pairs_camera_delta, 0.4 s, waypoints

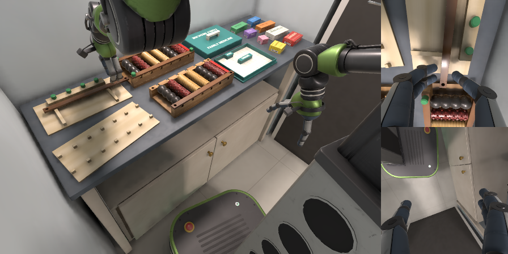R 321 -8 747, -16 50 85, -49 -79 37, 126, tips 0 -75 146, 12 74 147, -12 74 147. L -278 -184 787, -5 65 76, -63 -61 48, 27, tips 0 23 146, 12 -22 147, -12 -22 147. Base. Camera 1350, 5 -65 -76

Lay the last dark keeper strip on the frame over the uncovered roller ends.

R: index index_x=+0 index_y=+0 index_z=+0 middle middle_x=+0 middle_y=+0 middle_z=+0 | L: position x=-1 y=+20 z=+23 grip=-1 thumb thumb_x=+0 thumb_y=+0 thumb_z=+0 index index_x=+0 index_y=+0 index_z=+0 middle middle_x=+0 middle_y=+1 middle_z=+0 | base forward=+0 left=+0 turn_left=+0.0
